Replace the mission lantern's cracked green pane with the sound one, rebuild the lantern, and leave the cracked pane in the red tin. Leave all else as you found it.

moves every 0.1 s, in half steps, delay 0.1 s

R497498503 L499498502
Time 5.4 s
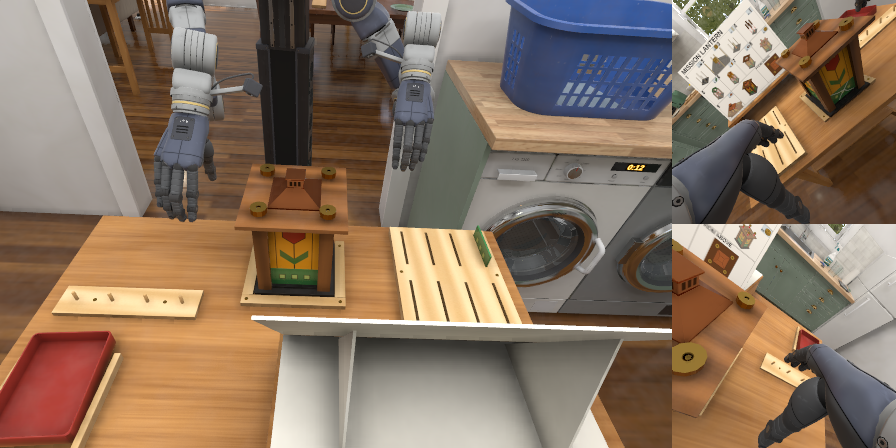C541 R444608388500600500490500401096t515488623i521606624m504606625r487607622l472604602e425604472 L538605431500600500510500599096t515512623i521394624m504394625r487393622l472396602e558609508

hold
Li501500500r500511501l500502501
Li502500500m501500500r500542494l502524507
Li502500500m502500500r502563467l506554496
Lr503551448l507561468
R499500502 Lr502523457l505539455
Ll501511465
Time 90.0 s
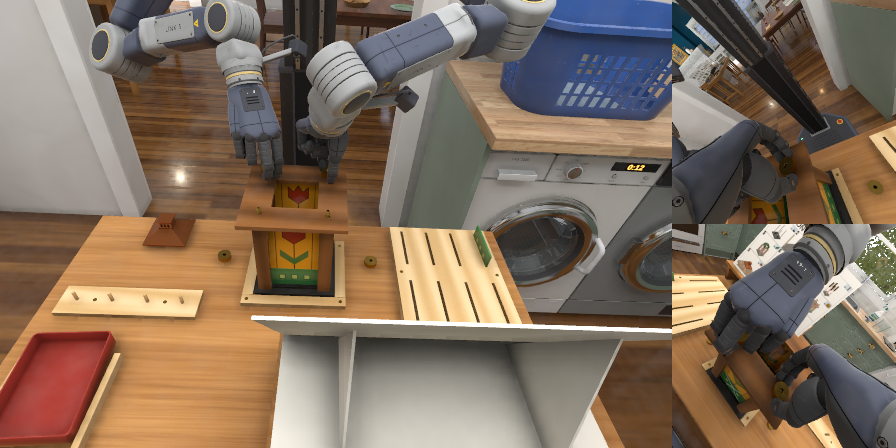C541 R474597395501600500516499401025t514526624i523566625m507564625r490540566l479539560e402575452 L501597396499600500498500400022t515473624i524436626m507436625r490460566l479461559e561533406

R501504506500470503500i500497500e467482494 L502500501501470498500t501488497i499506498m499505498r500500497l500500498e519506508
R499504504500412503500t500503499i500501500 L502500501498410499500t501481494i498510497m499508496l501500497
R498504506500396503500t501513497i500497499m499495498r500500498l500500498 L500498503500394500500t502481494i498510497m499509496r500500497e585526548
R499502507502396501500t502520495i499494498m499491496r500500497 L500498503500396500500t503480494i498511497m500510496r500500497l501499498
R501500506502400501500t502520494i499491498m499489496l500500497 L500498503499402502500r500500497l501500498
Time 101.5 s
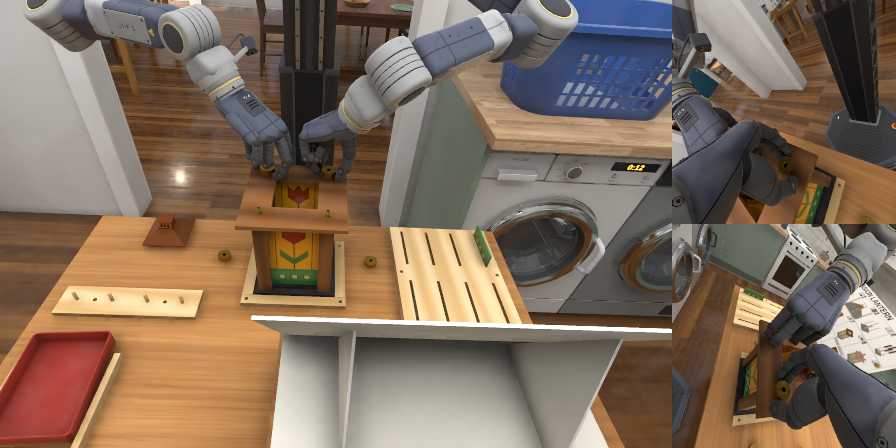C541 R474597396500600501579500439030t515524624i524570625m506569625r490540566l479539559e382556444 L501597395500600500567500426030t515476624i523431626m506431625r490460565l479461559e578539417

R500498500499602502500t500504500i500495500m500495500 L500498503500600500500t500496500i500505500m500505500l500500501e415470439
R500498500499606502500t500504500i500495500m500495500 L502500501500604500500t500494500i500505500m500505500
R500500500499606502500t500504500m500500499 L502500501498604499500t500496499i500502499m500501499e414470457
R500502503500544503500t501505499i499498499m500497499 L502500501498542499500t501489497i499505498m500504498r500499498l500500498
R499504504500454503500t502514496i499495498m499494497r500500497l500500498 L502500501500452500500t502481494i499509497m500507497r500500497l501500497e534512515
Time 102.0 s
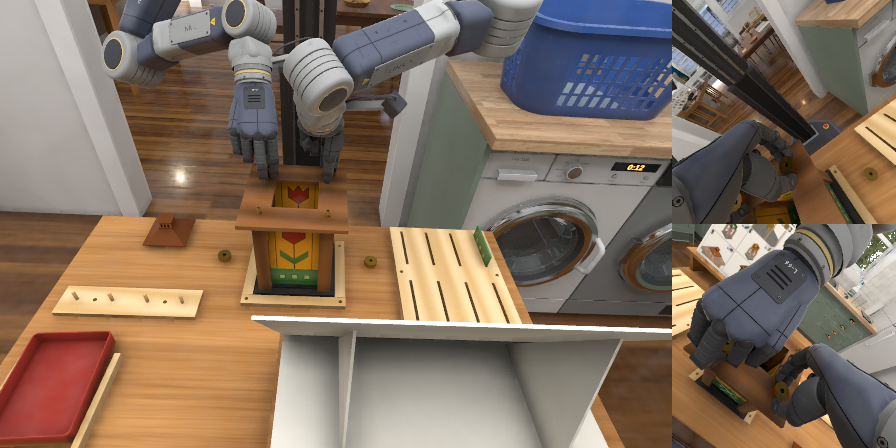C541 R474597396501600500512500401022t515528624i524563625m506566625r490540566l479539559e402574450 L501597395500600500494500400021t515471624i524435625m506435625r490460566l478461559e560533405

R497502503500406503500t502519494i498491497m499488496 L500500503500404500500t502480493i499510497m500509496r500500497
R497502503500396503500r500500497l501500497 L500498503500396500500t502480494i499511497m499510496r500500497l501499497e582530551
R497502503502398501500t498519494i499491497m500489496r500500497 L500498503500398500500m499510496r500500497
R497502503500404500500r500500497l501501498 L500500503500404500500t503481494r500500497l500500498e575524560
R497502500500408500500r500500497l500500498 L500498503499408502500t504480493r500500497l500500498
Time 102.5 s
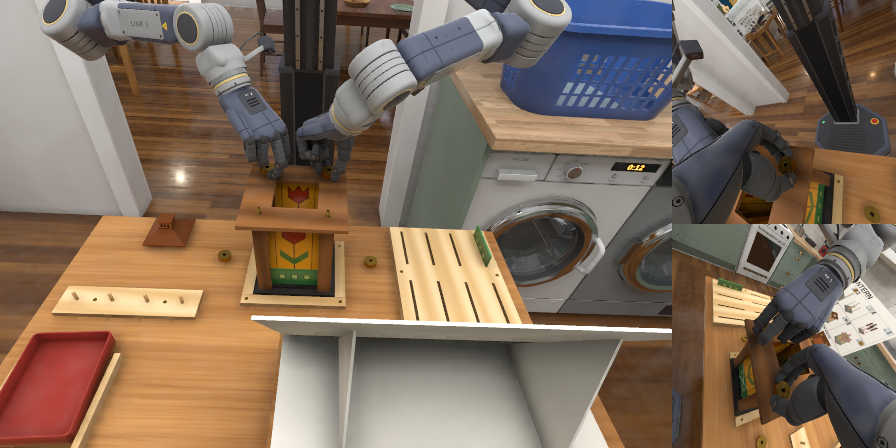C541 R474597396499600500586500449017t517530624i524561624m506564625r490540561l479539556e380552441 L501597395501600500576499435018t514470624i524437625m506436625r490460561l479460555e580540419

R497502500500408500500i499493498r500500497l500500498e497442443 L500498503499410502500e561518565
R498500499501408498500 L499500502499410502500r500499497l500499498
R498500499501408498500t498519493r500501497l500501498 L500500503500410500500
R500500500501408498500 L500500503500410500500e524538566
R501500498500408500500 L499500502500410500500r499499499l500499499
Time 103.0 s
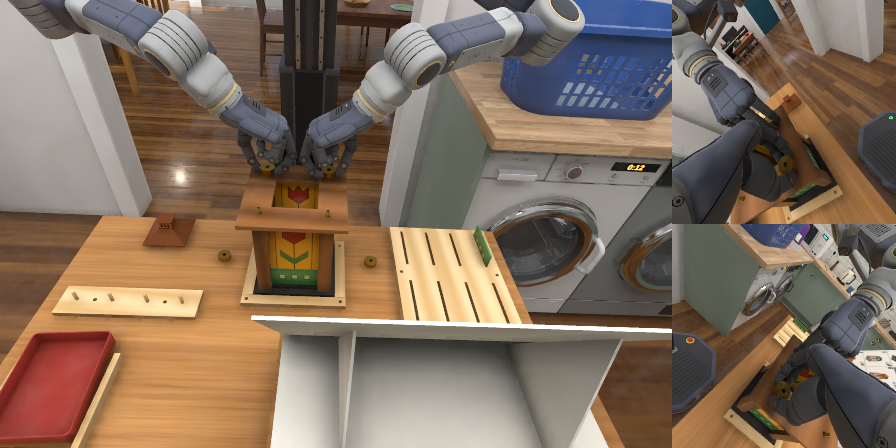C541 R473597396500600500595500532017t517530624i524561624m506564625r490541558l479540553e385542426 L501597396501600500599499516018t515470624i524437625m506436625r490459557l479459552e593546437

R503500500500406500500t497519494r499501499l500501499 L499500502500408500500e495556555
R503500500500406500500 L499500502500408500500
R503500500500402500500e583474436 L499500502500404500500m500509497r500499499l500500499
R504500501502396501500t497516495i499495498m500492497r500501499 L499500502500398500500t503484495i498508497m500507497
R504500501502392501500t499506498i499498499m500497499r500501500e595466446 L500500500500394500500t501493498i499503499m500503499
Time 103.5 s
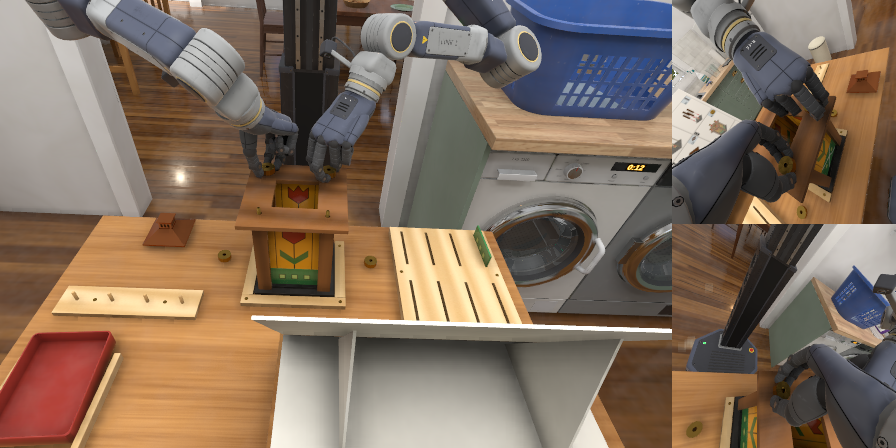C541 R473597396500600499532501595018t517529624i524561624m506563625r490542557l478541552e405536409 L501597396499600500548500588018t514470624i524437625m506437625r490458556l478458551e583566450

R504500501501400498500t500499500i500501500m500501500r500499500 L500500500498402499500t500501500i500499500m500499500r500501501l500500501
R506500502501474498500t500498500i500502500m500502500r500499500 L502500501500474497500t500501500i501497500m500497500
R505500504502558501500t499497500i500503500m500503500e462514518 L500502503501558496500t501501500i501496500m500496500
R502500504500596500500t499496500i500504500m500504500 L500502503500598497500t501502500i500495500m500496500
R500498503500604500500e416528550 L503502505501606498500
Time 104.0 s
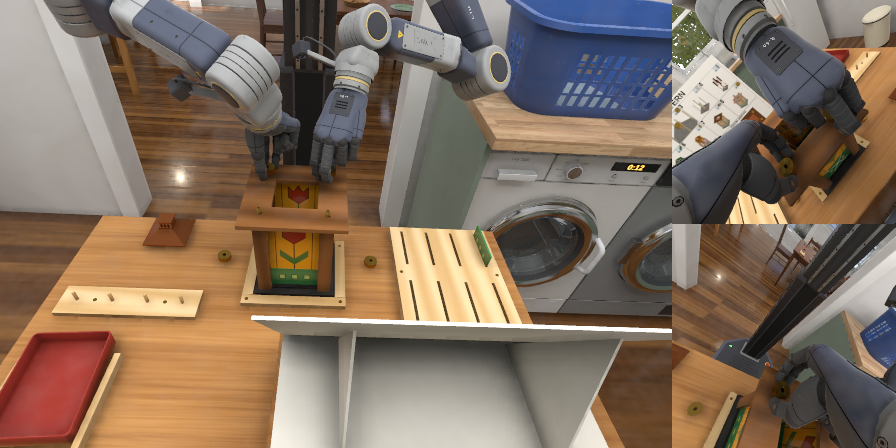C541 R473597396500600499533501594026t517525624i524565624m506567625r490541557l478541552e405536409 L500597395500600500549500587027t515475624i525433625m506433625r490459557l478458552e583566450

R500498503501600498500i500503500r500500502l500499501 L503502505501600498500
R500498503501592498500t499499500i500502500m500501500r500500504l500500503e430524559 L502500501500594500500i500498500m500499500r500500502l501501502
R499498502498590499500i500502501m500501500r500499503l500499503 L502500501502592501500t500501500r500501504e521426442
R497498503500590500500r500499506l501497504 L500500500502592501500m500499500l501503504
R499498504501590498500t499500500i499501500l501498503e450512560 L497498500500592500500r500502504
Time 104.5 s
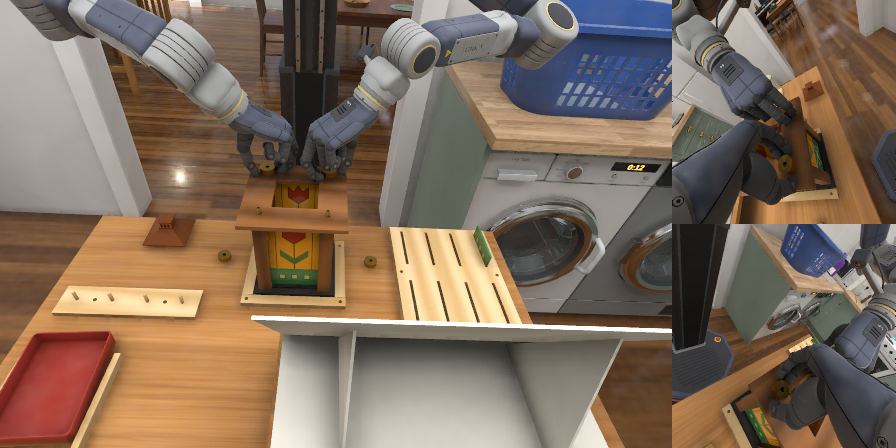C541 R473597396499600500595501531031t516524624i524569625m506570625r490540561l478540555e385542426 L501597396501600500599499515030t515476624i524430625m506431625r490460560l478460554e594545436

R500500503500590500500r500500504l501499503e461518558 L499498502500592500500l501502503
R502500501500590500500i500501500e480544563 L499498504502592501500m501499501r500500502
R502498504500590500500r500500502l500500502 L497498503502592501500m501498501r500500502
R500498503500590500500 L499498502503592500500i499500500l500499501
R502500501500592500500e535576549 L500498503501592498500t500499500i499499501m500501500r500499503l500499502
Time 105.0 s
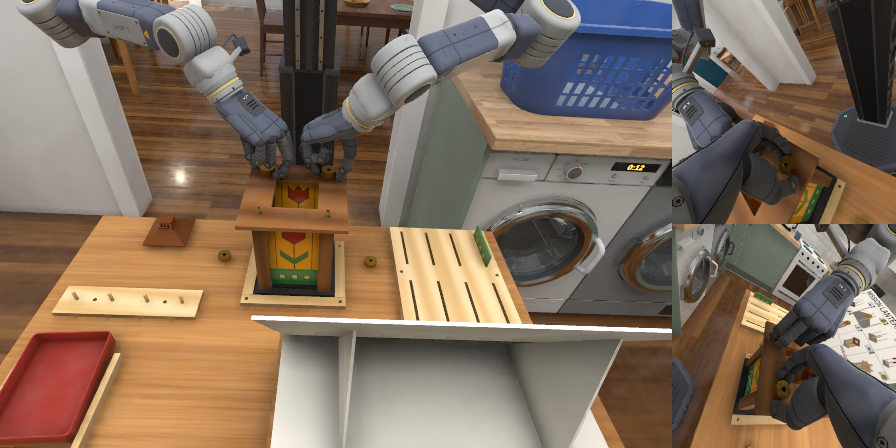C541 R473597396500600501585500448031t515524624i524570625m506570625r490540566l479538559e380553442 L501597395500600500574500433031t515476624i524430625m507430625r490461564l479462558e580540419

R502500501499598502500t500507499i499497499m500497499r500501499l500501500 L500500503498596499500t500493499i499502500m500504499r500499501
R499498502499604502500t500504500i500495500m500495500r500501500l500501501 L500500503500602500500t500495500i500504500m500505500r500499501e416468442
R499500502499608502500t500504500 L500500503500606500500t500496500i500505500m500505500
R499502502500598503500t500497501i500497501m500496501r500500501 L499498502500596500500t500502500i500504500m500504500
R501504506500558503500t501500500i499500500m501500500 L499498502500558500500i500505500m500499500e452480480
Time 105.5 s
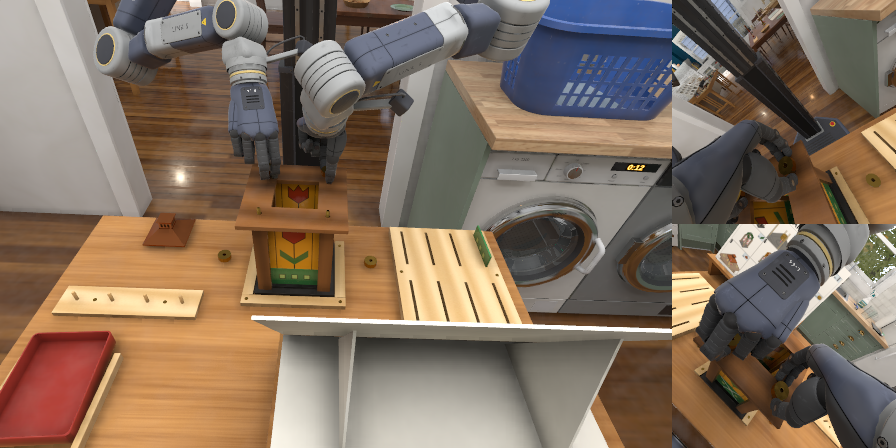C541 R473597395502600499507499400024t515526624i524565625m506565625r490541566l478539560e404575451 L501597395499600500489500401023t515473624i523434625m506436625r490460566l479461559e559533405

R501504506502520504500t501507499i499498499m500498499r500500499l501500499 L502500501t500493498i500502499m500503499
Rt501515496i499494498m500494497r500500497l501500497 L502500501498502499500t501484496i499506498m499507497r500500497l500499498
Rt501517495i499492498m499492497 Lt501481495i499507497m499509496l501500497
Rr500500497l501500497 Lt501487496i499506498m500506497r500500497l501500497
Rt500512497r500500497l500500498 Lt501487497m500506498r500500497l501499498
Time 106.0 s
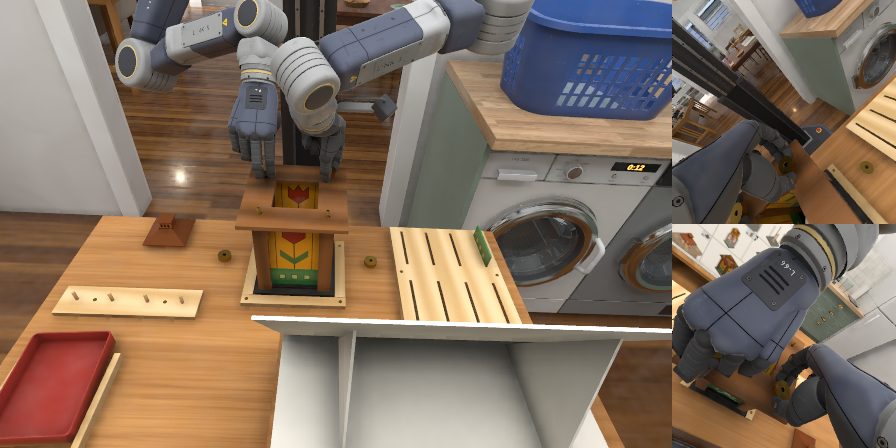C541 R474597396500600500498500400020t516530624i523564625m506565625r490540563l479540557e407576451 L501597395500600500480500402019t515470624i524436625m506437625r490460563l479461557e557531404

R499502502l500500498 Lr500500497l500500498
Rr500500497l500500498 Lr500500497l500500498
Rt501515496l500501498
Rt501517495i499492498m500492497r500501497l500501498 Lr500499497l500499498
Rt501519494i499491497m500491497l500501498
Rr500501498l500501498
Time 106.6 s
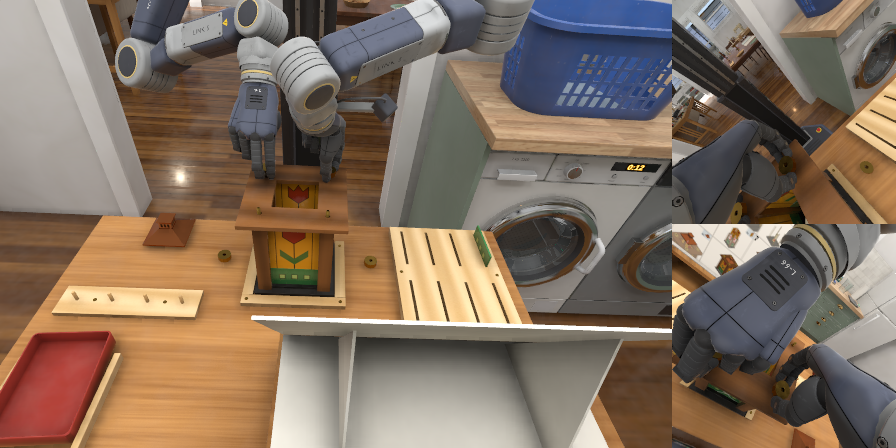C541 R474597396500600500498500400020t516529624i523564625m506564625r490541559l479541553e407576450 L501597395500600500481500402019t515471624i523436625m506437625r490459558l479460553e557531404

R499502502500470500500t501520494i499490497m500490497r500501498l500501498e463484498 L500500503500470500500r499499498l500499498
R499502502500426500500 L500500503500426500500
R497502503500400500500e394432489 L500500503500400500500t502486496m500507498e577530539
R497504503500394500500t499520493r499501499 L500500503500396500500t503483495i499507498m500508497r500498499
R497504503500398500500 L500500503500400500500t503480493i499508498m500509496e580528557
